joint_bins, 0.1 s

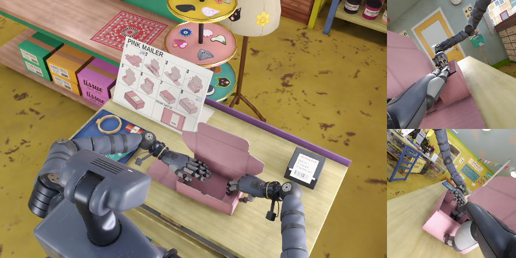R joints 51 39 -57 76 118 -70 -80, 529 -117 905, -4 38 -92, -11 92 39, 34, tips 15 27 124, 23 76 125, 6 75 125, -10 40 65, -21 39 59. L joints 46 43 -67 81 134 -50 -80, 497 82 862, -8 -54 -84, -18 84 -52, 28, tips 51 -105 74, 27 -143 97, 4 -153 102, -18 -145 98, -40 -123 85. Torso joints 721. Base. Camera -199 -405 2190, 54 35 -76, 56 -83 1

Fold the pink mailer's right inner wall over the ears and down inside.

128 129 128 129 128 129 129 64 129 136 126 128 124 127 128 124 127 128 128 126 128 128 127 128 128 128 128 128 128 128 77 127 127 128 128 128 128 128 128 128 128 128 128 128 128 128 128 128 128 128
